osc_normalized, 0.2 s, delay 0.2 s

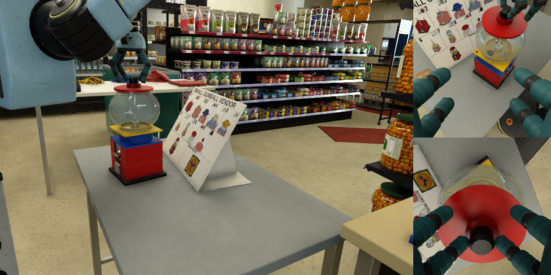R 350 -30 328, 0 0 -100, -62 78 0, 58, tips 19 -37 131, 19 37 131, -19 22 130, -19 -22 130. L 341 213 388, 27 -71 -65, -93 -36 0, 64, tips 19 40 131, 19 -40 131, -19 -40 131, -19 40 131. Base. Camera -263 -770 432, 77 56 -30, 60 -80 3

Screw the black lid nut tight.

[0.040, 0.025, 0.000, 0.006, -0.009, 0.675, -0.07, 0.000, 0.008, 0.000, 0.000, -0.008, 0.000, 0.000, 0.012, 0.003, 0.000, -0.011, 0.003, 0.000, 0.000, 0.000, 0.000, 0.000, 0.000, -0.14, 0.000, 0.000, 0.000, 0.000, 0.000, 0.000, 0.000, 0.000, 0.000, 0.000, 0.000, 0.000, 0.000, 0.000, 0.000]
